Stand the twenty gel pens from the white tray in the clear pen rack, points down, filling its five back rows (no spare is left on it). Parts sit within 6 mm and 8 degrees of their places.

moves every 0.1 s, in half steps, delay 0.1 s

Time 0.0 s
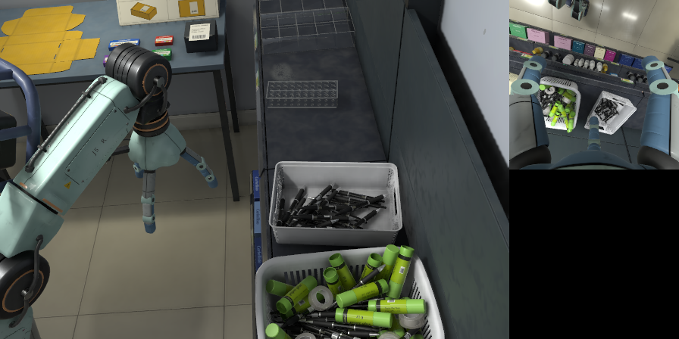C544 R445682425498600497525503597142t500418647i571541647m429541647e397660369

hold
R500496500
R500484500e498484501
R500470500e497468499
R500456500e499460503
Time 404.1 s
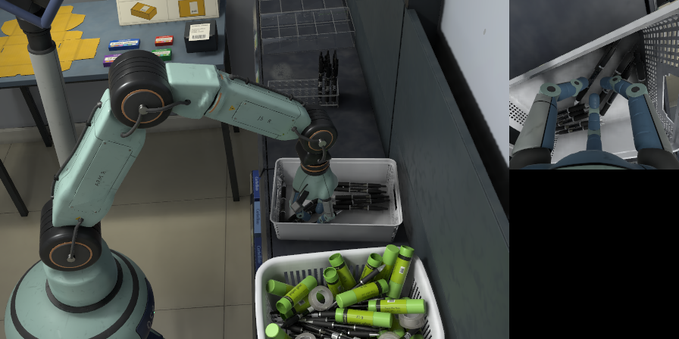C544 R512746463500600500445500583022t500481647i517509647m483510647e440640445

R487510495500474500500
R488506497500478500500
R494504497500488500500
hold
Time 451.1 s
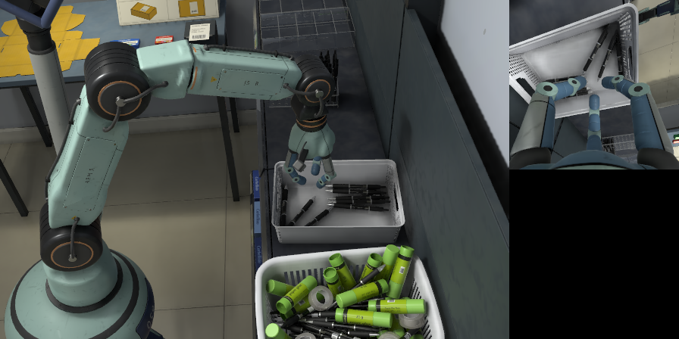C544 R512719468500600500435500576028t500478647i519511646m481511646e431635444

R500502500t500502500i500499500m500499500
R498510498t500503499i497498499m503498499
R497524494t500506498i493496497m507496497
R495546487t500502499i498499499m502499499
R490572483t500504498i495498498m504498498
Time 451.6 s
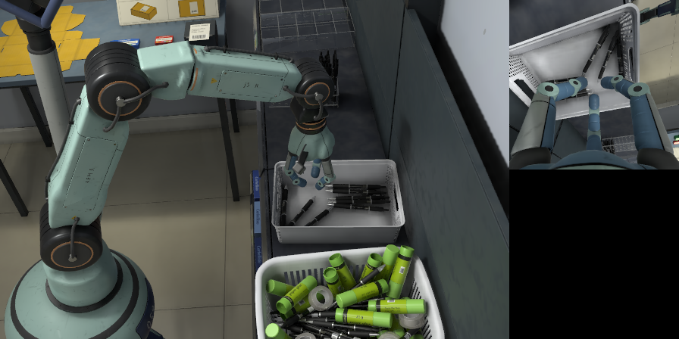C544 R511723467500600500435500576019t500482646i515509645m485509645e432635444

R488584481t500499500i501501501m499501501
R490584483500498500500t500503499i497498499m503498499
R491570487t500504499i495497498m506497498
R493552493i494496497m506496497
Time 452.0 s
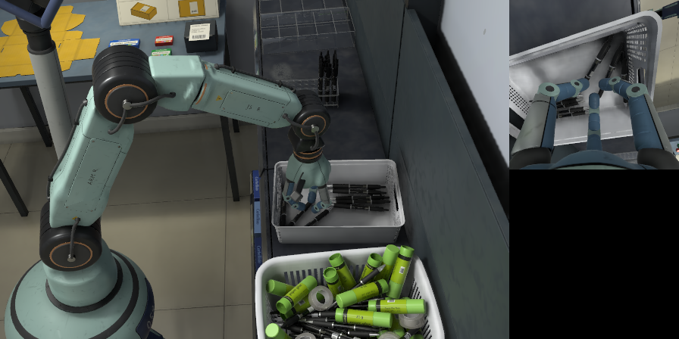C544 R509741463499600500434500575016t500484645i514508645m486508645e436637444

R490536495t500496502i504502502m496502502
R487522493
R489512493
R490508495t500497502i503502502m497502502
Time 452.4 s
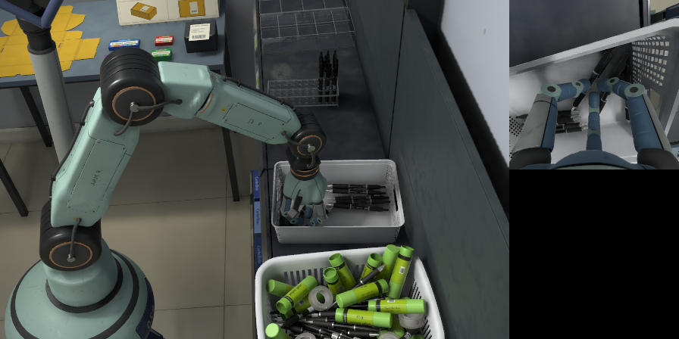C544 R507748461500600500434500575018t500482646i515508645m485508645e436638444

R496504498t500499501
hold
Rt500499500
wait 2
R498502500i501501500
R498500500
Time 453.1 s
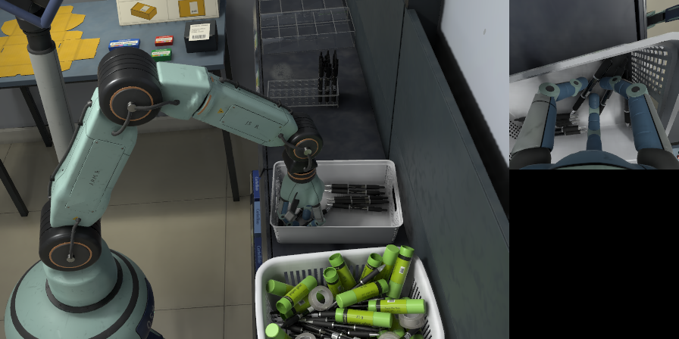C544 R506748461500600500434500575021t500480647i516509646m484509646e436638444

R496498498
R493498493
R493500493
R496502496
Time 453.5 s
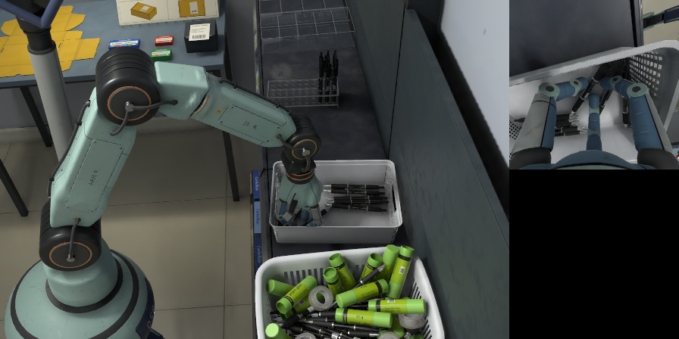C544 R505748460500600500434500575022t500480647i516510646m483510647e435637443

R500504500
Ri500500501
hold
hold
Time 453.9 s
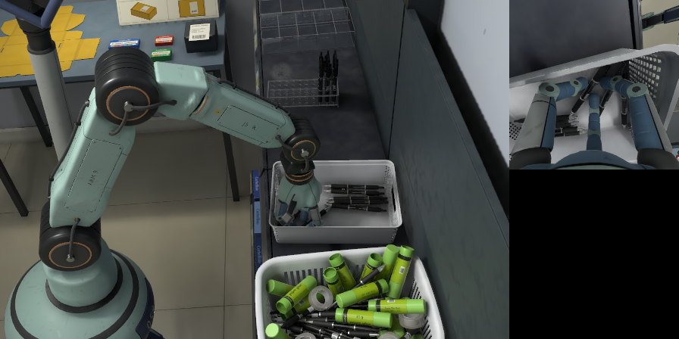C544 R505748460500600500434500575022t500480647i516509647m484509646e435637443

Rt500505500i496498500m504498500
Ri496497500
Rt500505500i496497500m504498500
Rt500501500i496497500m504498500
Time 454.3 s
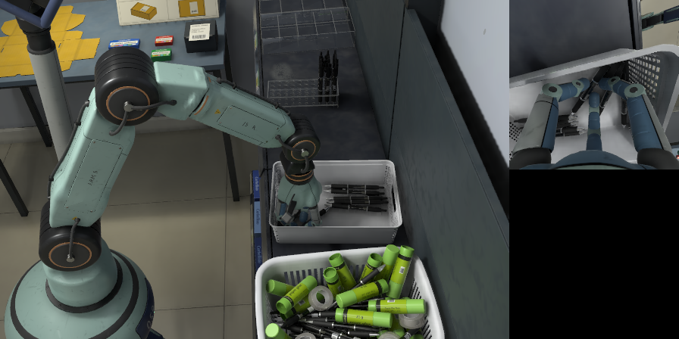C544 R505748460500600500434500575015t500484647i514508647m487508647e435637443

Ri495497500m504497500
Rm504497500
Ri495497500m505497500
Rt500501499i495497499m505497499
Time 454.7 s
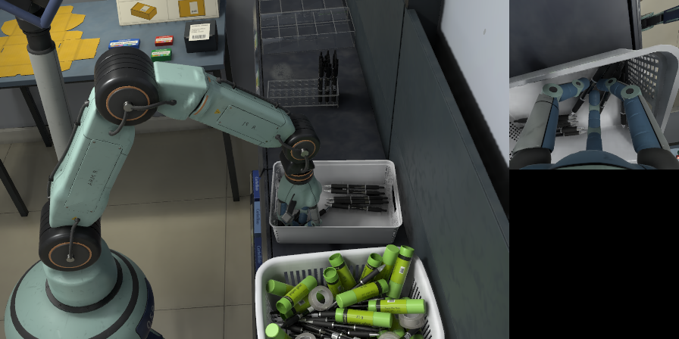C544 R505748460500600500434500575011t500483647i510506647m490506647e435637443

Ri495496499m505496499
Ri495496499m505496499
Rt500505498i496497497m504497497
Rt500509497i492495495m508495495
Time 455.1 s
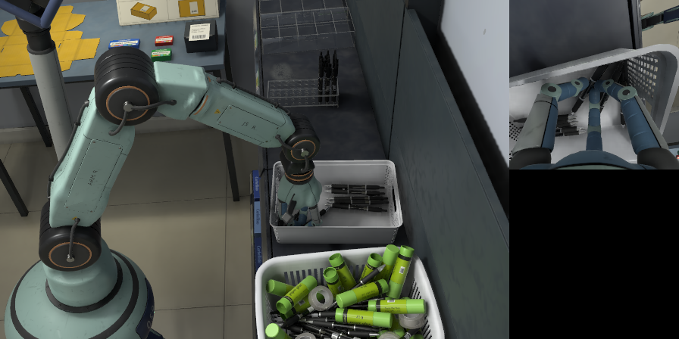C544 R505748460500600500434500575007t500482647i507505647m493504647e435637443

Rt500511495i491494493m509494493
Rt500510496
hold
Rm508494495
R500500500
R500494500
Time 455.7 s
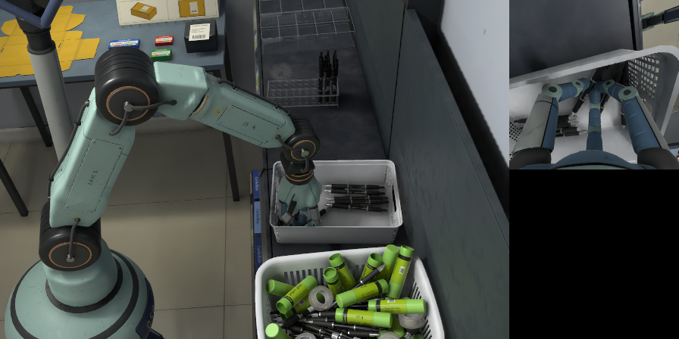C544 R505748460500600500434500575005t500483647i507505646m495505646e435637443

R500482500
R502458500
R502434500
R500418500
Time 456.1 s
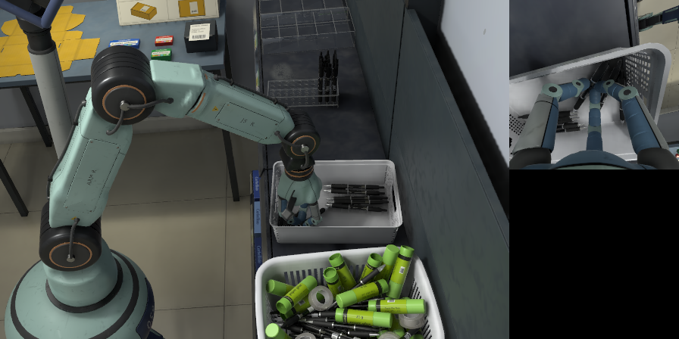C544 R505742460500600500434500575005t500484647i507505646m495505646e431635442

R500414500
R500432500
R500458500
R500480500
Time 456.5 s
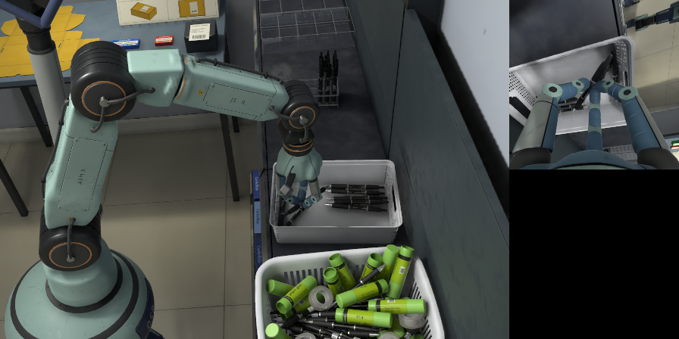C544 R505725460500600500434500575005t500484647i507505646m495505646e426632441

hold
hold
R500500502
R501496514494490497500
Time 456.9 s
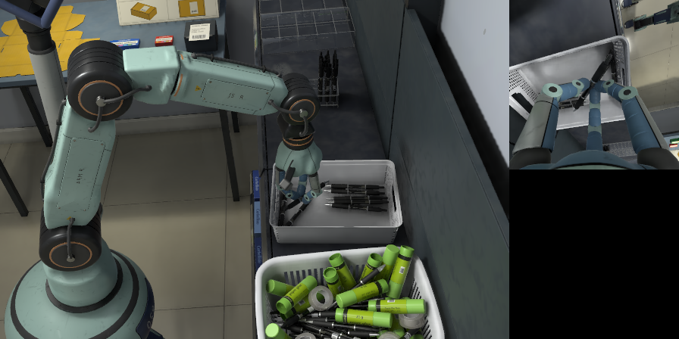C544 R505724460500600500434500575005t500484647i507505646m495505646e426632441

R501492532489476493500
R502488561477458488500
R501484587468440482500
R500478613460424478500
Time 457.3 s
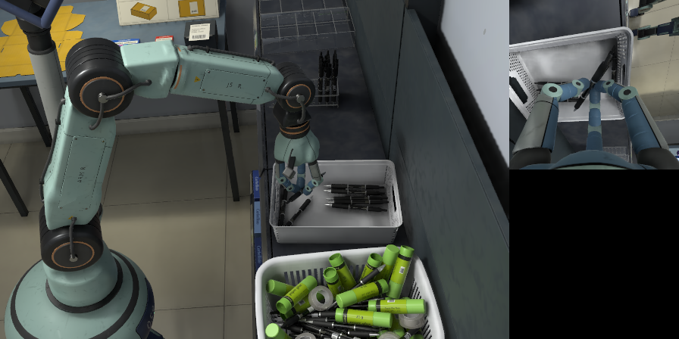C544 R505722469508599488419513557005t500484647i507505646m495505646e424632446

R501474627455416473500
R500476631453416469500
R502480635451418467500
R502484637451420465500
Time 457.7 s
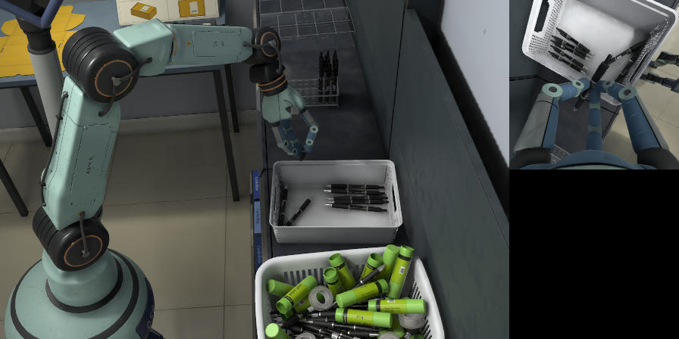C544 R507716495541586470409540492005t500484647i507505646m495505646e423634459

R502486637452422463500
R502490637452426461500
R502494637452430459500
R501498639452430457500
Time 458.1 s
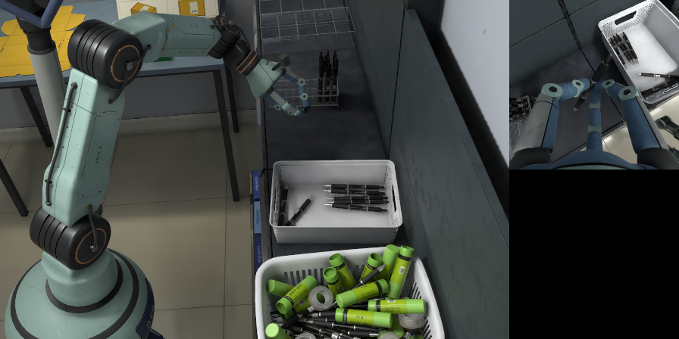C544 R508713525577559476444546431005t500484647i507505646m495505646e421639474

R502502637454434457500
R504508635458438455500
R506512631460442456500
R503516619466450460500
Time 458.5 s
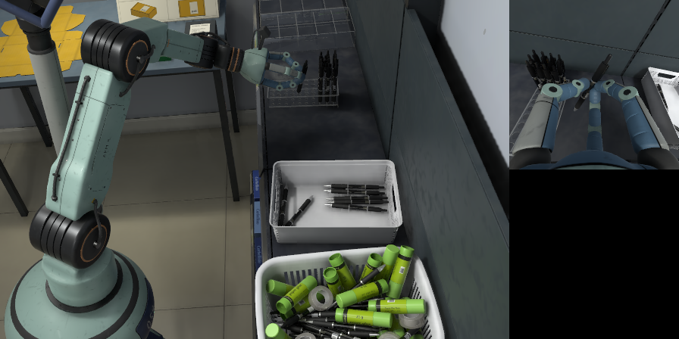C544 R509712556596526504497526404005t500484647i507505646m495504646e422649489

R501516603472458465500
R503514571481468474500
R506510541490480483500
R506504517495490491500
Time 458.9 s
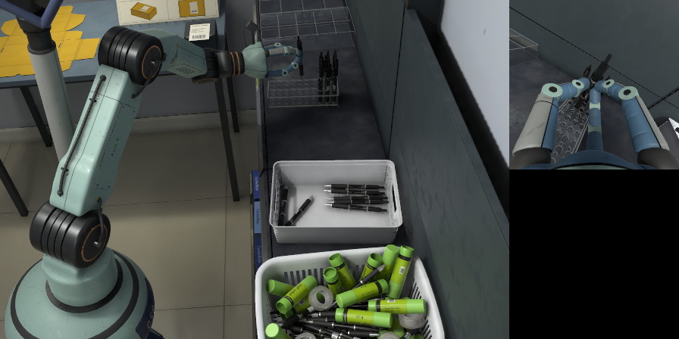C544 R509714577596507528527504404005t500484647i507505646m495504646e425657496

R504502502
hold
hold
hold
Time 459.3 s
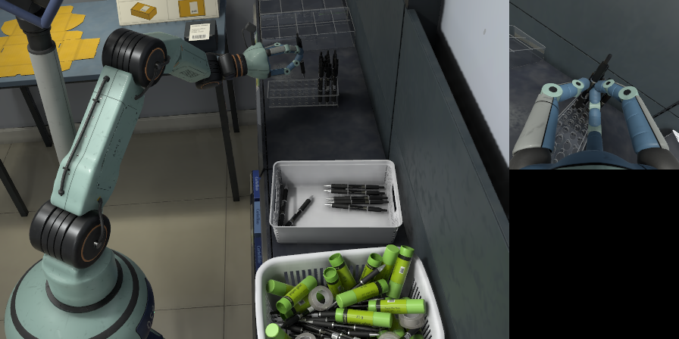C544 R510714579595505530530502405005t500484647i507505646m495505646e425657496

hold
R502500498
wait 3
R508504503
R515508506502500500500
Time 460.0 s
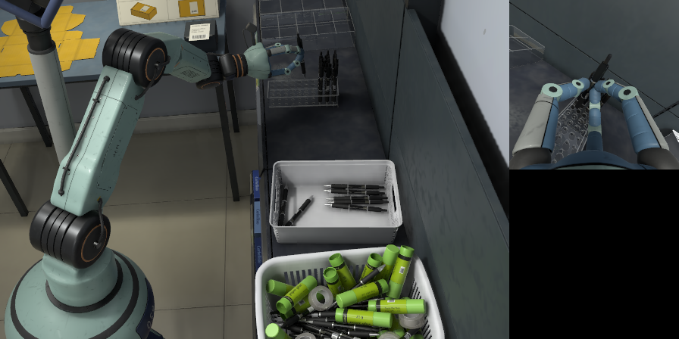C544 R510714579595505530530502405005t500484647i507505646m495504646e426658497

R525516507
R529522507504502498500
R523526507
R513528505
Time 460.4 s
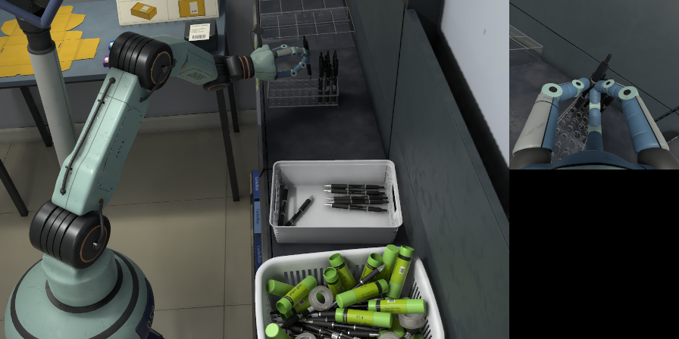C544 R516718580596504529529504404005t500484647i507505646m495504646e429663499

R506528503
R504528500500500502500
R506522501499500506500
R506518501497500510500
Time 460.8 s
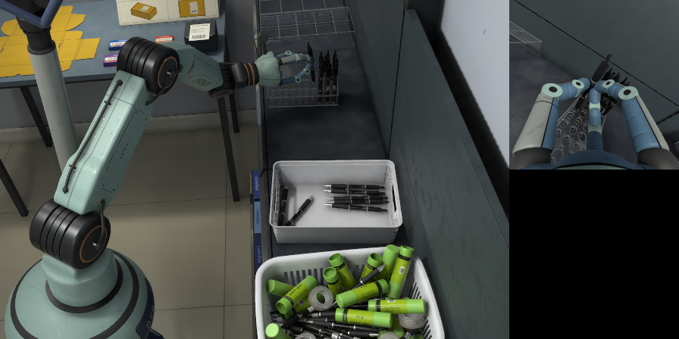C544 R517724581595505529529505404005t500484647i507505646m495504646e431666501

R504516500497498510500
R504516502497498508500
R504514500
R502510500
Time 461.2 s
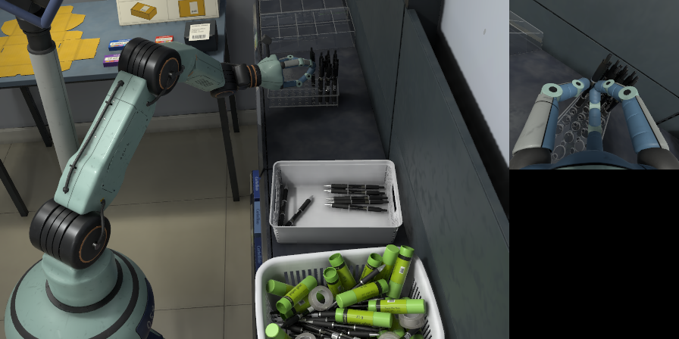C544 R518728581595511530530505405005t500484647i507505646m495504646e431666501

hold
hold
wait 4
R498500502
hold
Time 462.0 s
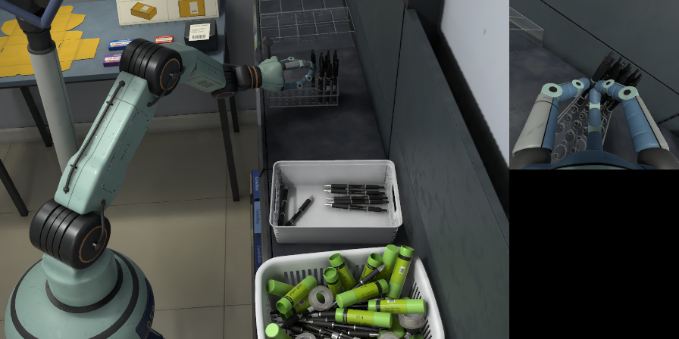C544 R518729581595511530530505405005t500484647i507505646m495504646e431667501

hold
hold
Rt500508497i493494495m505495496
Rt500503498i499498497m499499498
Rt500499500i507503500m491504501
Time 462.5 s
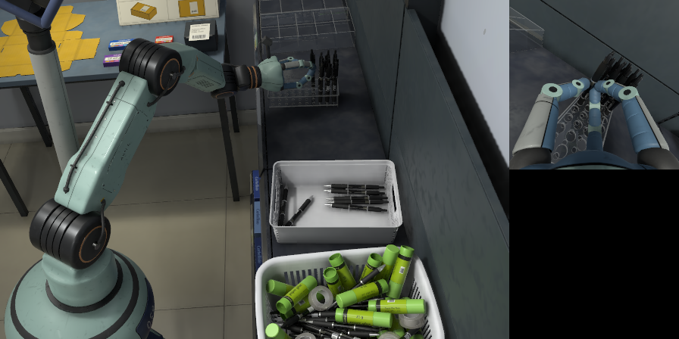C544 R518729581595511530530505405005t500484647i507505646m495504646e431667501

Rt500497500i510504501m489505502
Rm489505502
Rm493503501
Ri502501500m497501500
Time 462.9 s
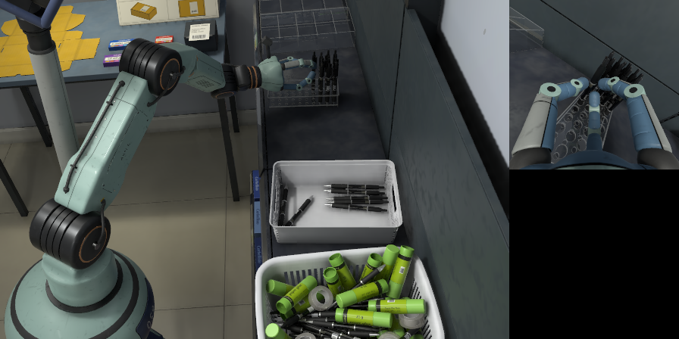C544 R518729581595511530530505405020t500481647i516509647m485509647e431667501

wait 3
Rm501500500
hold
hold
R500498500
hold
hold
